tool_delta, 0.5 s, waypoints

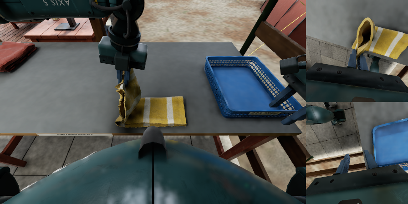R 346 282 186, 0 100 -1, -1 1 100, 45. L -92 267 290, -21 98 0, 98 21 0, 7. Base. Head 0 52. Camera 1241, 0 79 62, 100 0 0

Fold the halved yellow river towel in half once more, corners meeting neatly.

R500500500501500500500 L500465502492500500493 B500500500
